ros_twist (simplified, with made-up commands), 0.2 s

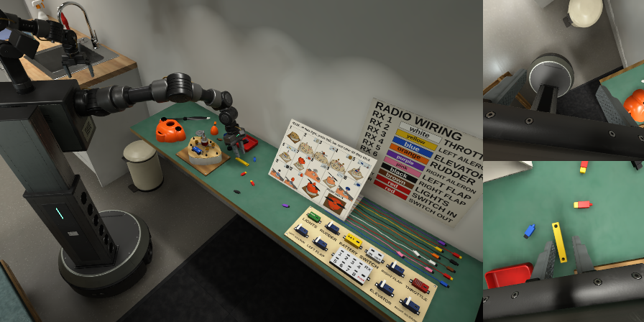R 13 -874 71, -27 -24 -93, -68 73 1, 28. L 484 -41 289, 0 0 -100, 0 -100 0, 110. Base. Camera -1130 -773 1113, 72 -7 -69, -9 -100 0

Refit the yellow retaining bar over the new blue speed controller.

right_twist: {linear: {x: 0.025, y: -0.039, z: -0.063}, angular: {x: 0.00, y: 0.00, z: 0.00}}
right_gripper: {position: 0.028}
left_twist: {linear: {x: 0.000, y: 0.000, z: 0.000}, angular: {x: 0.00, y: 0.00, z: 0.00}}
left_gripper: {position: 0.110}
cmd_vel: {linear: {x: 0.000, y: 0.000}, angular: {z: 0.00}}
